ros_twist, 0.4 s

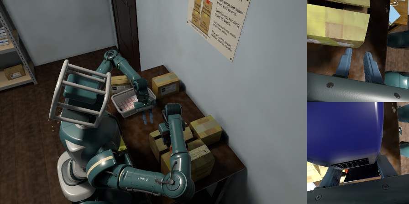R 359 -165 991, 1 1 -100, -100 7 0, 58. L 326 26 926, -5 -54 -84, -100 8 1, 24. Base. Camera 43 -683 1895, 28 63 -73, 91 -42 -2

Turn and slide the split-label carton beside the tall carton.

right_twist: {linear: {x: -0.043, y: 0.081, z: -0.008}, angular: {x: -0.02, y: -0.02, z: 1.42}}
right_gripper: {position: 0.048}
left_twist: {linear: {x: 0.000, y: 0.000, z: 0.000}, angular: {x: 0.00, y: 0.01, z: 0.02}}
left_gripper: {position: 0.014}
cmd_vel: {linear: {x: 0.000, y: 0.000}, angular: {z: 0.000}}
